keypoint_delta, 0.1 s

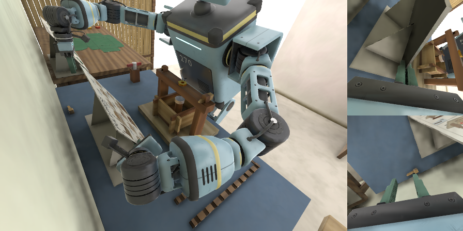R -428 366 701, 4 99 -9, 40 -10 -91, 40. L -66 408 322, -18 55 81, 70 -51 50, 3. Base. Camera 567, 7 65 76, 99 -11 0

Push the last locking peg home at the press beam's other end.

R498514490504501499486499493 L499501500498502498505498502 B500500500
